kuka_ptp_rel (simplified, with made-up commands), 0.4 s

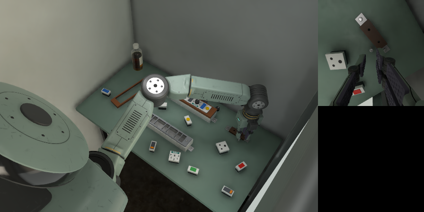R joints -17 104 102 75 73 82 -107, 805 -202 67, 0 1 -100, 79 -62 0, 21. Torso joints 604. Base. Camera 94 -374 1130, 45 40 -80, 65 -76 -1

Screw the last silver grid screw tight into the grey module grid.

PTP_REL {A1 0.03, A2 -0.58, A3 0.27, A4 -0.17, A5 0.20, A6 -0.43, A7 -0.11}
